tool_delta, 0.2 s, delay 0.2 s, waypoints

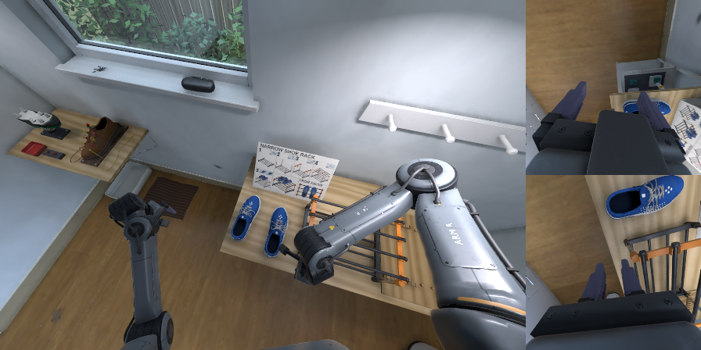R 138 721 -7, 0 100 0, 36 0 93, 30. L -407 721 151, 0 100 0, 52 0 85, 94. Base. Camera 1791, 0 89 45, 100 0 0

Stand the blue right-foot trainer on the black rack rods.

R499500501501499500500 L500500500 B517591482
